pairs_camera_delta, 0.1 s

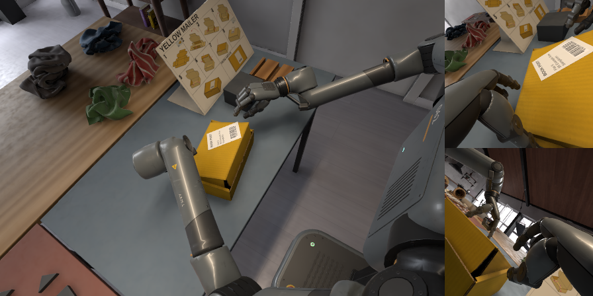R 63 -115 869, -61 57 55, -75 -20 -63, 18, tips 16 22 124, 26 70 125, 6 44 75, -13 40 67. L -98 54 823, 40 54 74, 26 70 -66, 71, tips 17 13 122, 29 -105 124, 6 -43 75, -13 -41 67. Base. Camera 794, -10 -55 -83

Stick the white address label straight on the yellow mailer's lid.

R: position x=-10 y=+10 z=+0 rotation rx=+0.1 ry=+0.1 rz=+0.1 grip=-1 thumb thumb_x=+0 thumb_y=+0 thumb_z=+0 index index_x=-1 index_y=+0 index_z=+0 middle middle_x=+0 middle_y=+0 middle_z=+0 ring ring_x=+0 ring_y=+0 ring_z=+0 | L: position x=+0 y=+0 z=+0 grip=+1 thumb thumb_x=-1 thumb_y=+0 thumb_z=-1 index index_x=+0 index_y=+0 index_z=+1 middle middle_x=+0 middle_y=+0 middle_z=+0 ring ring_x=+0 ring_y=+0 ring_z=+1 | base forward=+0 left=+0 turn_left=+0.0
